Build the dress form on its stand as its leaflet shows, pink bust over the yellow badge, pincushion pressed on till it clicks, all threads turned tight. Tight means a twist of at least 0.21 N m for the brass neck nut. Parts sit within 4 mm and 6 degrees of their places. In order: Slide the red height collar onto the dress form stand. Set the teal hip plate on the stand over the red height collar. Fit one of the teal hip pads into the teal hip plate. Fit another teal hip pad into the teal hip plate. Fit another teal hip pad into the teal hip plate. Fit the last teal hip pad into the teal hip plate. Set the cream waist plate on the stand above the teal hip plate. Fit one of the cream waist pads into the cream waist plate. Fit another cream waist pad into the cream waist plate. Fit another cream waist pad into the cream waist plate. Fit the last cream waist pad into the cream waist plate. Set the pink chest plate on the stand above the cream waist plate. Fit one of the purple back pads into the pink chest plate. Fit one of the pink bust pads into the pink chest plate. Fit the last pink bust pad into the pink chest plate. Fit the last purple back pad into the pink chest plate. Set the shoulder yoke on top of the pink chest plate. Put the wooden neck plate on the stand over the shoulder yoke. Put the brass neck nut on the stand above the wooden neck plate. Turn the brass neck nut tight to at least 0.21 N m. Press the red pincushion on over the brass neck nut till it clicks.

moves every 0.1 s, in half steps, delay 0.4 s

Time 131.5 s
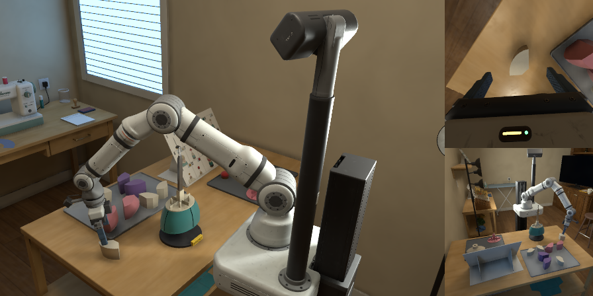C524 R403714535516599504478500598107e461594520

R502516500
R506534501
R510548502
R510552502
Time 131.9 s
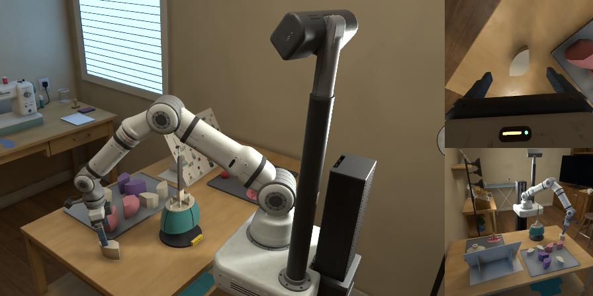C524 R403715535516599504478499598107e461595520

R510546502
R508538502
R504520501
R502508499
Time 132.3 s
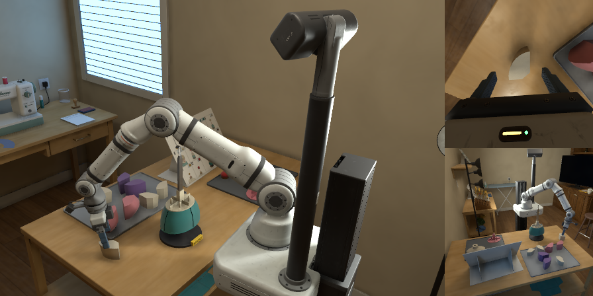C524 R404721535516599504478499598084e459598520

hold
hold
hold
R500500500500500500493
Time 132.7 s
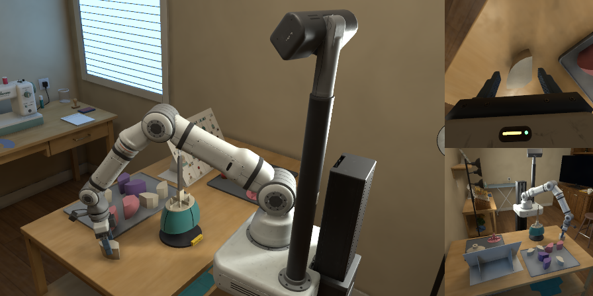C524 R405728535516599504478499598073e457602521

hold
hold
R500498500500500500493
hold
R500498500500500500493
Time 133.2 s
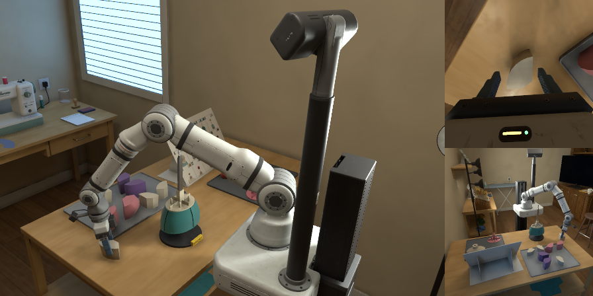C524 R405728535516599504478499598071e457602521

hold
R502500500500500500493
hold
hold
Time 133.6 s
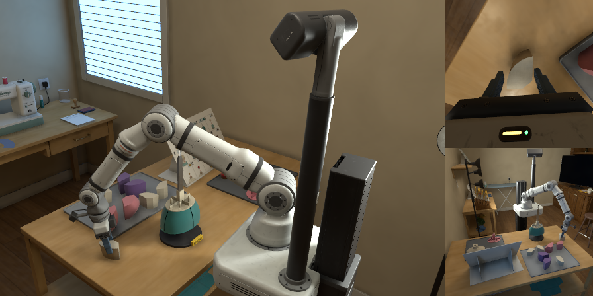C524 R405728535516599504478499598059e457602521

R500500500
R500500500500500500493
R500500500500500500504
hold
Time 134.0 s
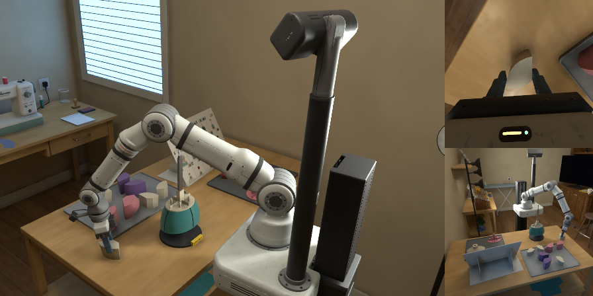C524 R405728535516599504478499598048e457602521

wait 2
R500490500
R500472500
R507444504500496500500
R523420514500488500500
R544404523500478502500
R565400530500470502500
R579402531500464500500
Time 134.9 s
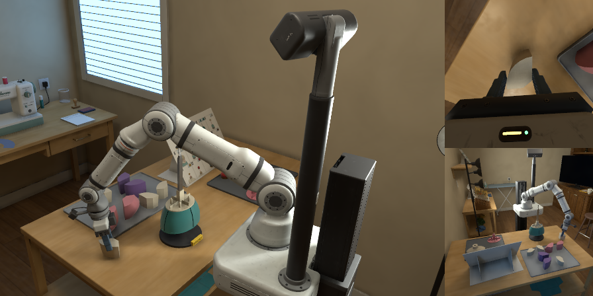C524 R406723536516599504477499597048e459598521

R588406529500462500500
R594410527500460500500
R600416522500460498500
R605422517500460498500
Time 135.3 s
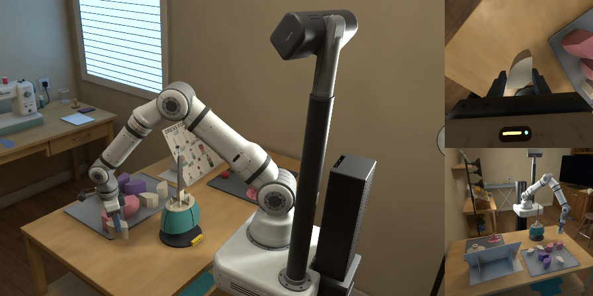C524 R415706540513599507462499592048e469585521

R610430512500460498500
R612442514502462499500
R609458518503466497500
R596482529501474496500
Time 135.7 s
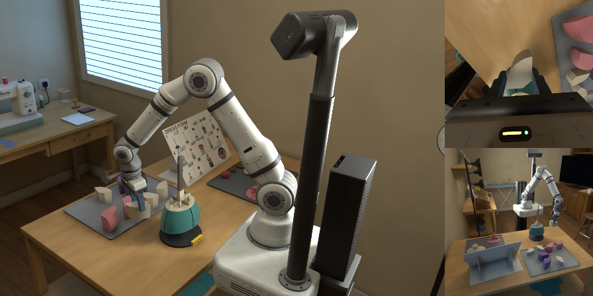C524 R434689545511599510438499579048e488567521

R576506543501486496500
R554520548500494498500
R535522541
R521516525
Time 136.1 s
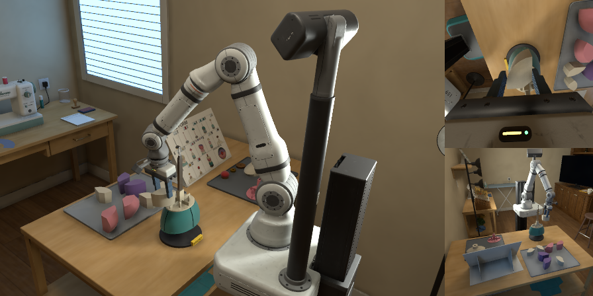C524 R456678548509599514420499560048e510555518

R509506513
hold
hold
hold
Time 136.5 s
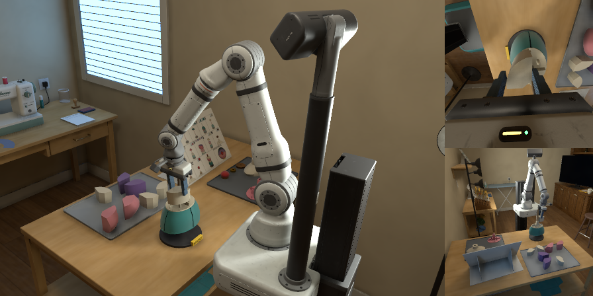C524 R467682557509599514418500557048e515553521

R498506508
R497514514
R497524512
R499528506
R500528500
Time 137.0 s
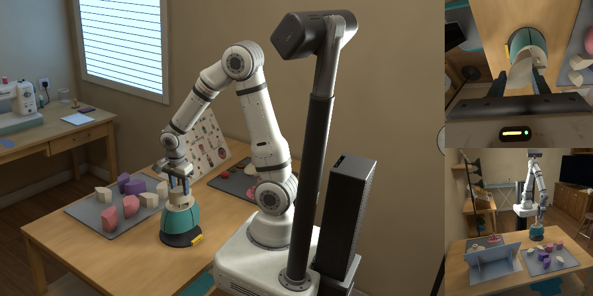C524 R467682558509599514418500557048e514554521

R500526500
R500516500
hold
hold
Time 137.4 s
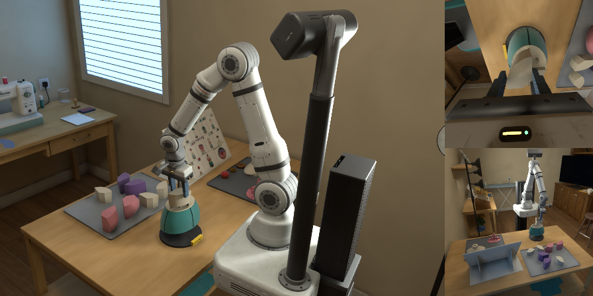C524 R467686559509599514418500557048e511555523

hold
hold
R500500500500500500539
hold
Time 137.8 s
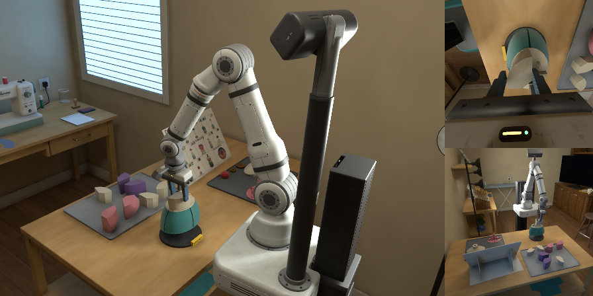C524 R467690559509599514418500557048e508556525

hold
hold
hold
hold
hold
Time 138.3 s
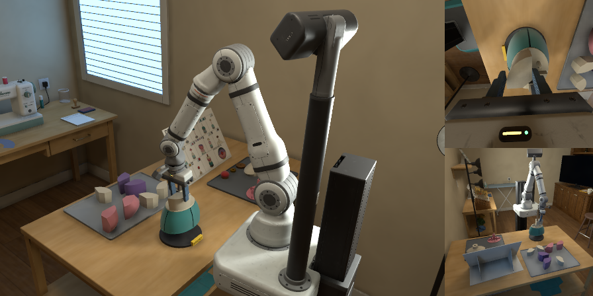C524 R467690559509599514418499557059e508556525

hold
hold
hold
R500488498
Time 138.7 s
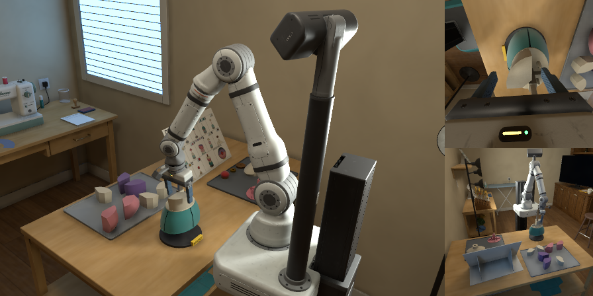C524 R467690559509599514418499557087e508556525

R497470497
R492450490500502502500
R484438480501508502500
R474440469501520502500
R464456461501532504500
R455472463499544506500
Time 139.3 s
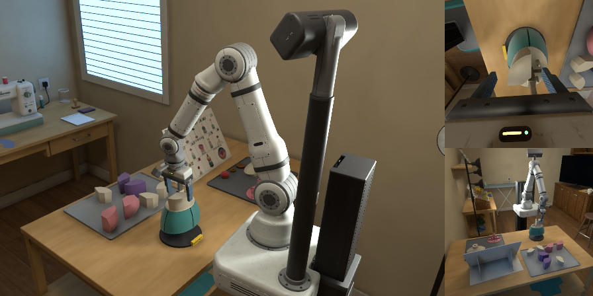C524 R466686559509599514418499557087e510556524

R449482471498554508500
R447486487500560508500
R448494502501562506500
R452500519499562506500
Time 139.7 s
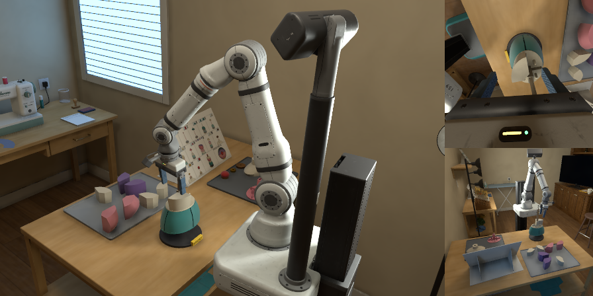C524 R460675552508599513432496573087e516553517

R455506532499560506500
R457510543499560506500
R459514550499562504500
R462518555497562503500
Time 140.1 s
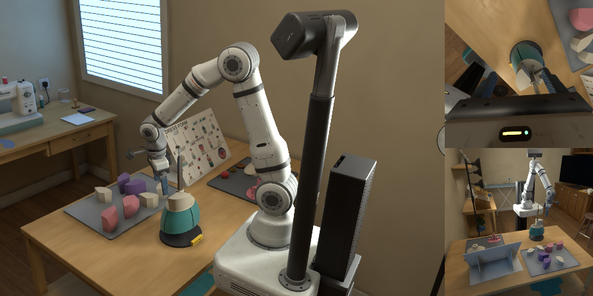C524 R450673551508599510463494593087e512554518

R466520558497560503500
R468522558499560504500
R470522559500562502500
R469524560500562502500
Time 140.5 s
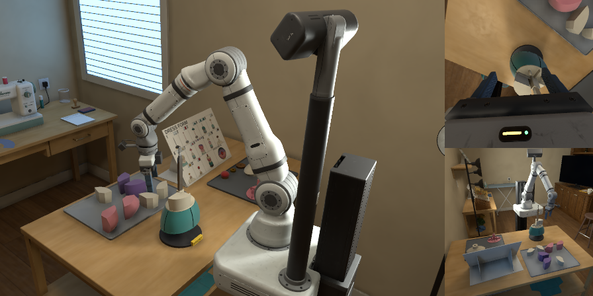C524 R442675560509599505506494600087e503559524

R473526563500562502500
R477528562498560501500
R479528561498560501500
R481530563498560501500
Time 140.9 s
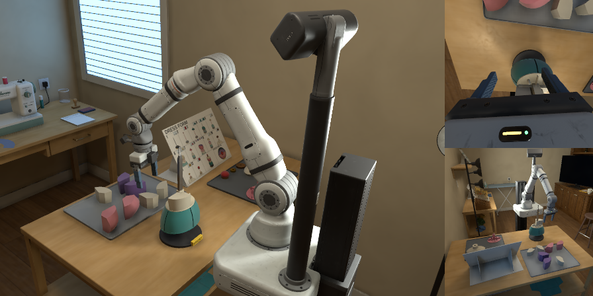C524 R435680571508600500548496588087e496565533

R483530564498562500500
R487532565498562500500
R489534565498562500500
R493534564496560499500
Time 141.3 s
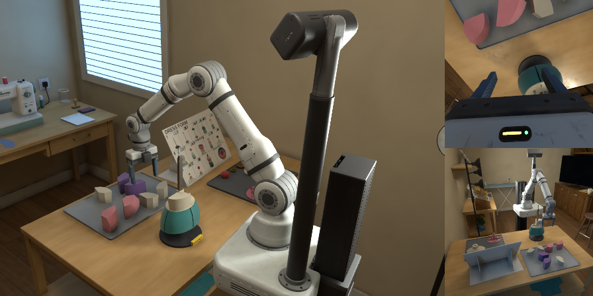C524 R430685584506600496580498560087e490573542

R495534565496560499500
R497536565496560499500
R499538564496562499500
R503540564494562499500
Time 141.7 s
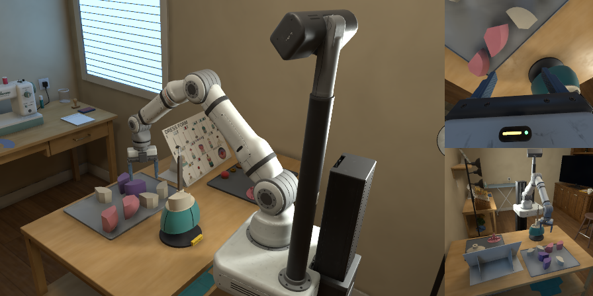C524 R428692597504600491598498520087e486582552

R506540563494560499500
R506542559494556499500
R507546549497550497500
R506548534497538497500
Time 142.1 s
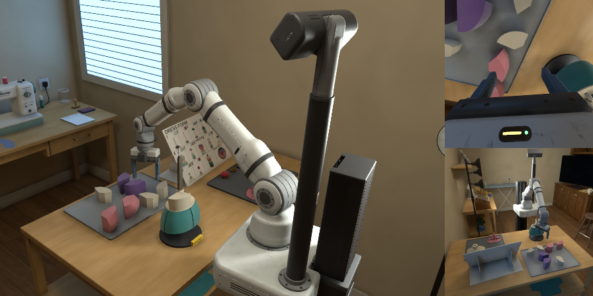C524 R427700610500599487597497477087e484592562

R503546515498522500500
R501534504
R500516498500502500500
hold
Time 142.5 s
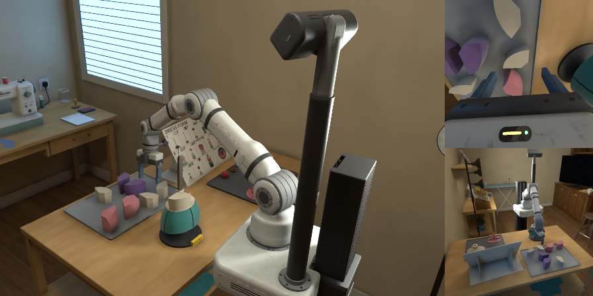C524 R428709621497599484582493443087e484603571

hold
hold
hold
R499516496
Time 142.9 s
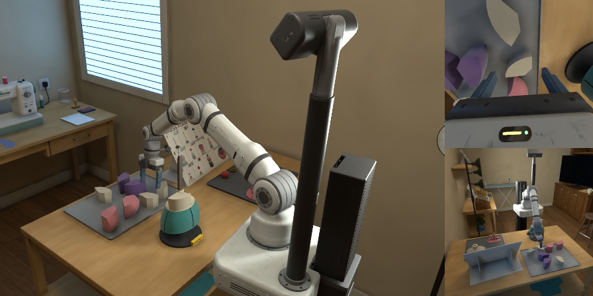C524 R429714623496598483578493438087e483608574

R498534493
R498550491
R498552491
R498546491
R498536491
R499522496
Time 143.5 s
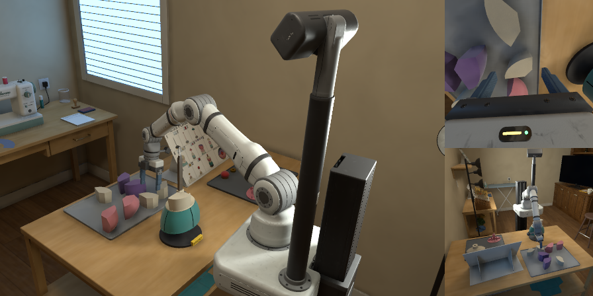C524 R428717622496598483578493438087e483609574

hold
hold
hold
hold
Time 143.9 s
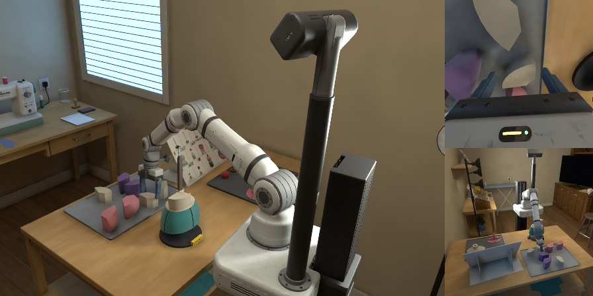C524 R428727620496598483578493438087e481615575

R500498500500500500493
hold
hold
R500500500500500500493
hold
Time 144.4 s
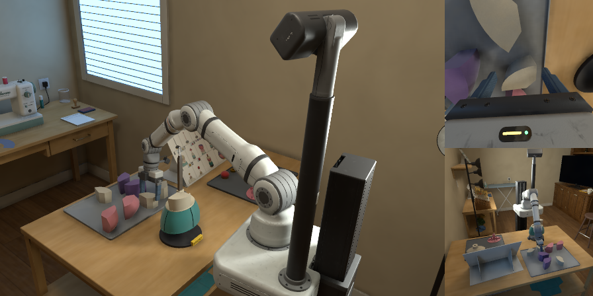C524 R428728620496598483578493438087e481615575

R500500500500500500493
hold
R500500498500500500493
hold
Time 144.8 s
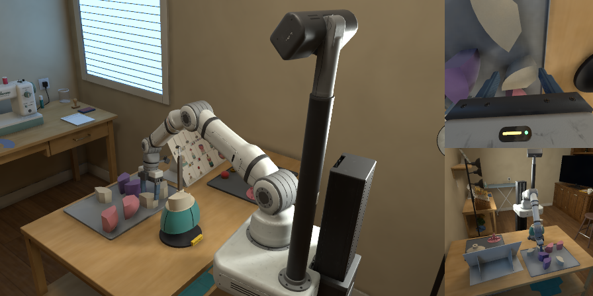C524 R428728620496598483578493438075e481615575

R500500498500500500493
R502500500
hold
hold
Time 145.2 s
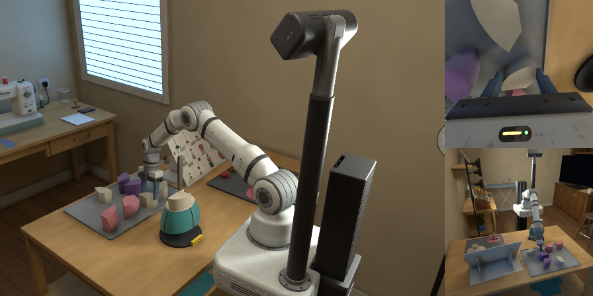C524 R428728620496598483578493438063e481615575

R500500500
hold
hold
hold
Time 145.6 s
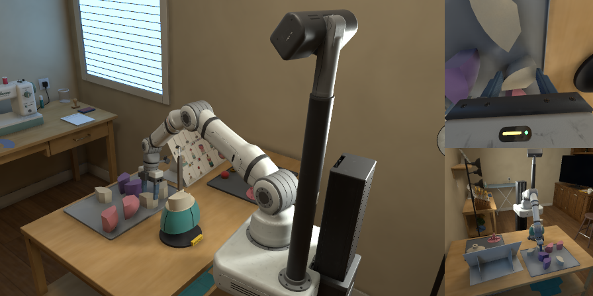C524 R428728620496598483578493438063e481615575

hold
R500496500
R500480500
R500458498500498500500
R501436488502488500500
R504420474502476500500
R508412459502462500500
R513410446502450500500
R517412436504442501500
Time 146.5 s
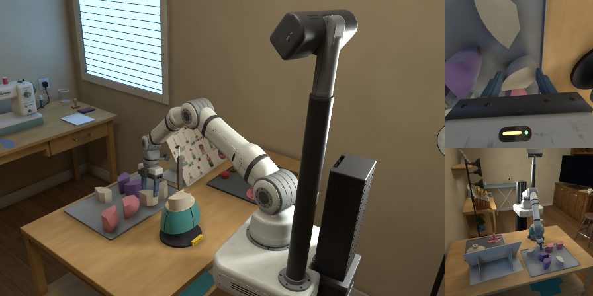C524 R428723620496598483579493439063e481613574

R520414433502440499500
R523422431502440499500
R525430432500440498500
R527438430500440498500
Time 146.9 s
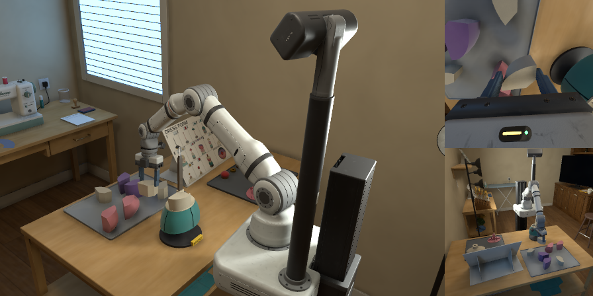C524 R430705611500599485593495463063e484598567

R526444432500440498500
R526452432499440498500
R528460435499440498500
R527466437499442498500
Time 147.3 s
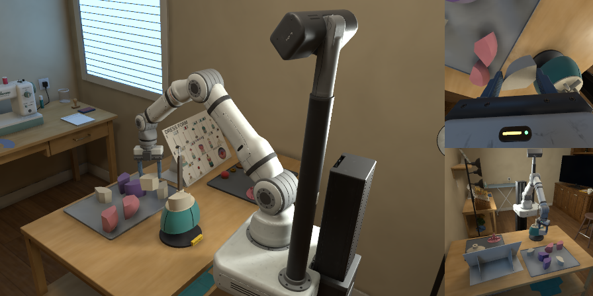C524 R434690597506599488600495505063e488582555

R527470439499442498500
R527476441497444495500
R528484445497448495500
R536502453499458498500
